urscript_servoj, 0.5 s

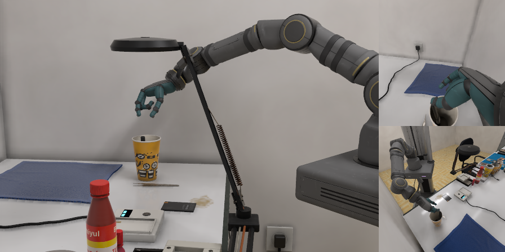R joints -7 55 12 56 47 49 -30, 605 289 943, -33 55 -77, 86 51 0, 15, tips 12 20 105, 13 59 105, 5 36 62. Torso joints 511. Camera -458 1012 1179, 75 -62 -21, -64 -77 0
servoj([-0.1262, 0.9556, 0.2039, 0.9857, 0.8195, 0.8575, -0.5293])
rq_move(208)
set_thumb([0.012, 0.020, 0.105])
set_index([0.013, 0.059, 0.105])
set_middle([0.005, 0.036, 0.062])
set_torso([0.511])

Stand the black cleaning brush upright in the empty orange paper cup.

servoj([-0.0414, 0.6087, 0.2914, 1.4680, 0.9141, 0.7443, -0.6389])
rq_move(68)
set_thumb([0.013, -0.011, 0.103])
set_index([0.013, 0.089, 0.104])
